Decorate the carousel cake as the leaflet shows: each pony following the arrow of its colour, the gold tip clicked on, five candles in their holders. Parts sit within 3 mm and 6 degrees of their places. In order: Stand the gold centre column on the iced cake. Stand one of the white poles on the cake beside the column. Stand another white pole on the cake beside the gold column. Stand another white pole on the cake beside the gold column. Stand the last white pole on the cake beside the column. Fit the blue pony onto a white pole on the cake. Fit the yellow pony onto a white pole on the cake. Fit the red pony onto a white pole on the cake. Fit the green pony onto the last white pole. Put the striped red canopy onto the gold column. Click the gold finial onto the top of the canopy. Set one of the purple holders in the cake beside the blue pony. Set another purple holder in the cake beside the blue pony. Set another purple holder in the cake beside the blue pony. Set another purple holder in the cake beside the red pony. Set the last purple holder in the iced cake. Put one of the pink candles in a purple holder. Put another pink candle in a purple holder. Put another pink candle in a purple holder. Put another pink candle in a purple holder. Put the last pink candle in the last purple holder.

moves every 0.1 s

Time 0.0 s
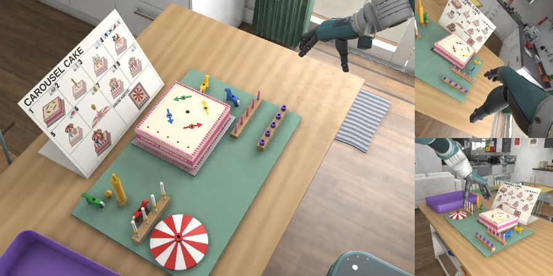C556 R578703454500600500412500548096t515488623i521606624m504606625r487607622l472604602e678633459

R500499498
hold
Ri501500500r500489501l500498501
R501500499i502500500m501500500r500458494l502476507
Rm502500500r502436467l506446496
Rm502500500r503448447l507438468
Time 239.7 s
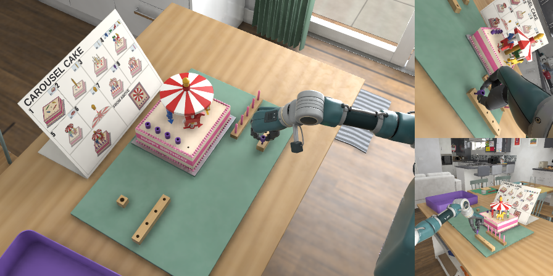C556 R543764437504598520401500517003t515534624i516558625m507544565r490541557l479541553e646727412

R486466496500496500500m500501498r499501499
R472469493500493500500
R461474491500490500500
R453481489500487500500r500502499l500501499
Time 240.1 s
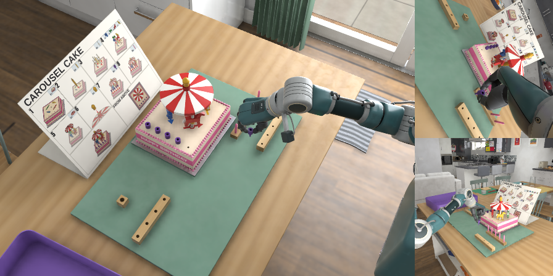C556 R530753435502598521400501506003t515534624i516558625m507545563r490541557l478541552e635726418

R451485488500486500500
R450488487500486500500
R450490487500486500500
R449492487500486501500
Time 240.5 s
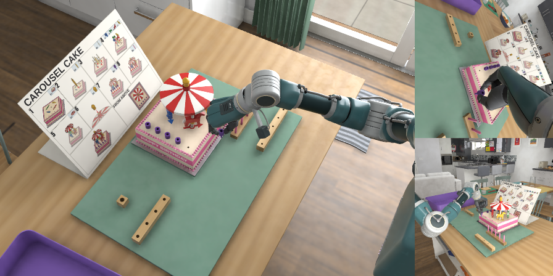C556 R509748430498598521401501485003t515534624i516558625m507545563r490543556l478542551e614725421

R450494488500486501500
R455497489500487501500
R462502491500489501500
R474507493500493501500
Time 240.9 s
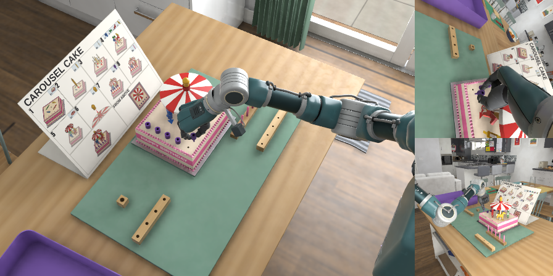C556 R491748426494598520405501468003t515534624i516558625m507545563r490543556l478542551e596722420

R485510495500496501500
R495507497
hold
R501500499
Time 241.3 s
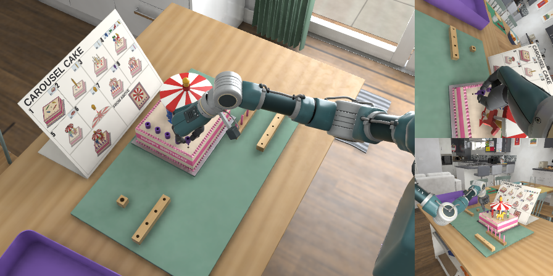C556 R489750425493598520406500466003t515534624i516558625m507545563r490543556l478542551e593722419

hold
hold
R500500498499500501500
R501501498499500503500
R501503499499500502500
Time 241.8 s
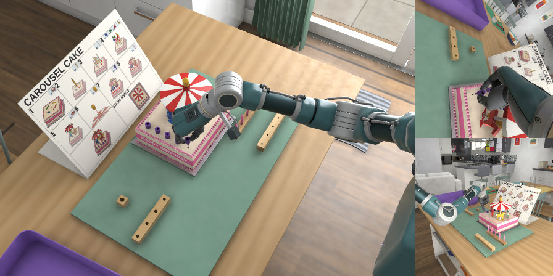C556 R488751425491598519406498466003t515534624i516558625m507545563r490543556l478542551e594723418

R501505499
R500504499
R500503498
R501502498
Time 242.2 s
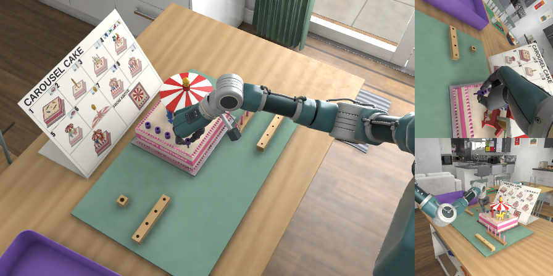C556 R488753425491598518406497466003t515534624i516558625m507545563r490543556l478542551e594724418

R501502498
hold
R500501499
R500501499
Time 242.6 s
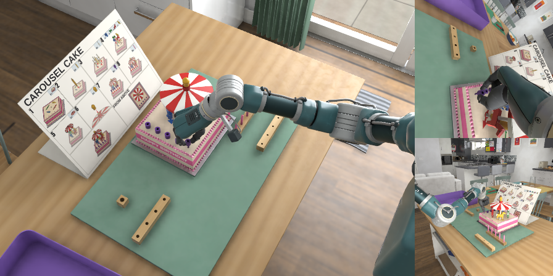C556 R489753425491598518406497466003t515534624i516558625m507545563r490543556l478542551e595724418

R500502499
R500502498
R501502498
R501503498
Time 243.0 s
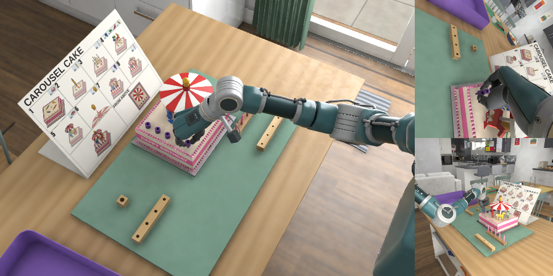C556 R488755425491598518406497466003t515534624i516558625m507545563r490543556l478542551e595724418

R501504499
R500505499
R500505499
R500504498
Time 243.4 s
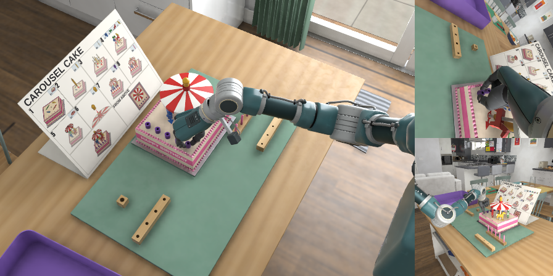C556 R488757425491598518406497466003t515534624i516558625m507545563r490543556l478542551e595725417

R501503498
R501503498
R501503499
hold
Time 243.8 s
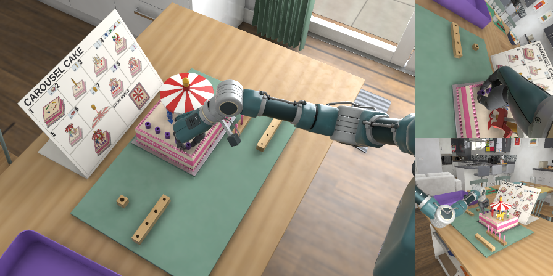C556 R489758425491598518406497466003t515534624i516558625m507545563r490543556l478542551e595725417

hold
Rt501508498i501490496
Rt501503500i501496499
Rt500499500i500501500
